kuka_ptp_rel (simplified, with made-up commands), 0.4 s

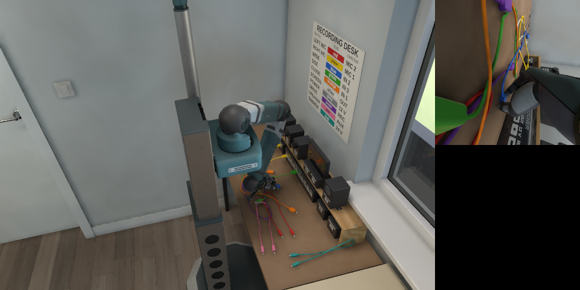R joints -38 105 120 -104 -62, 289 148 12, 74 -10 -66, 14 99 0, 6, tips 15 32 124, 16 62 125, 7 44 63. Torso joints 804. Base. Camera -153 -996 1219, 11 79 -60, 97 -21 -9

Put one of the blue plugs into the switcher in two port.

PTP_REL {A1 -1.02, A2 -4.20, A3 6.17, A4 -2.03, A5 0.10}
GRIP(0.0)
SET_thumb({thumb_x -0.6, thumb_y -1.2, thumb_z 0.1})
SET_index({index_x -0.6, index_y 1.0, index_z 0.2})
